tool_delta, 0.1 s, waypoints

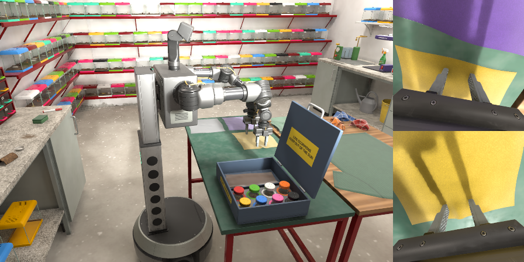R 414 786 1499, 0 100 0, 98 0 18, 45. L 379 786 1683, 0 100 0, 98 0 18, 46. Base. Camera 799, 0 42 91, 100 0 0

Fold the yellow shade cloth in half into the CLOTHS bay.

R500499503500500500494 L500500503500500500493 B500500500
